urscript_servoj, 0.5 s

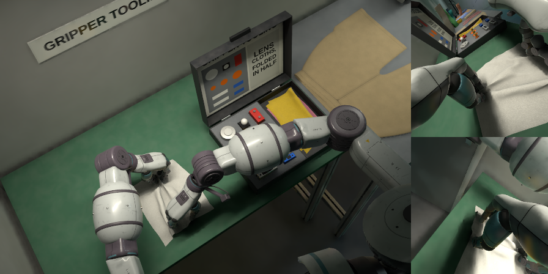R joints 128 -16 -91 80 101 -52 -15, 488 499 26, 0 1 -100, -30 95 1, 29, tips 22 25 153, 22 92 154, 8 55 93. L joints 97 79 -55 87 119 -81 -68, 667 551 19, 0 0 -100, -30 95 0, 8, tips 22 -44 152, 30 -70 154, 6 -74 154. Torso joints 284. Base. Camera -41 510 1490, 48 -10 -87, -27 -96 -4
servoj([2.2268, -0.2709, -1.5864, 1.3926, 1.7654, -0.9160, -0.2697]) # right
rq_move(194) # right
set_thumb([0.022, 0.025, 0.153]) # right
set_index([0.022, 0.092, 0.154]) # right
set_middle([0.008, 0.055, 0.093]) # right
servoj([1.6911, 1.3823, -0.9671, 1.5118, 2.0702, -1.4136, -1.1813]) # left
rq_move(239) # left
set_thumb([0.022, -0.044, 0.152]) # left
set_index([0.030, -0.070, 0.154]) # left
set_middle([0.006, -0.074, 0.154]) # left
set_torso([0.284])
set_base([0.000, 0.000, 0.0000])

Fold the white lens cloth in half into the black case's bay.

servoj([2.2127, -0.2731, -1.5923, 1.3871, 1.7560, -0.9114, -0.2743]) # right
rq_move(191) # right
set_thumb([0.021, 0.023, 0.154]) # right
set_index([0.022, 0.093, 0.154]) # right
servoj([1.6868, 1.3810, -0.9696, 1.5078, 2.0696, -1.4088, -1.1878]) # left
rq_move(230) # left
set_thumb([0.022, -0.041, 0.153]) # left
set_index([0.030, -0.072, 0.154]) # left
set_base([0.000, 0.000, -0.0003])
